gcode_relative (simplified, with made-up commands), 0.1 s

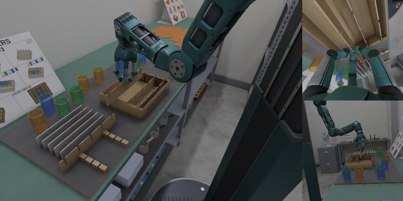R 380 -278 131, 4 16 -99, -9 98 16, 0, tips 0 -7 151, 9 5 152, -6 3 152. Base. Camera 259 427 569, 1 -79 -61, -100 -5 5

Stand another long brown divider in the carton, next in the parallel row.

G91 G1 X-3.9 Y-16.7 Z0.3 A0.0 B0.0 C0.0 S0.6
